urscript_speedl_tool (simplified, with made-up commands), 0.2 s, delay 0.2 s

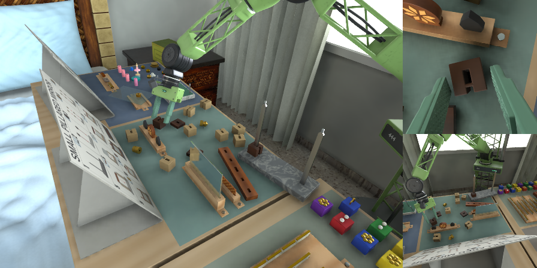R -136 559 845, -26 87 -42, -85 0 53, 49. Base. Camera 585, 3 59 81, 100 -4 0

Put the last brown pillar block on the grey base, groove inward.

speedl(in_tool([0.003, 0.001, 0.006, 0.00, 0.00, 0.00]), a=5)
rq_move(136)
set_base([0.000, 0.000, 0.00])
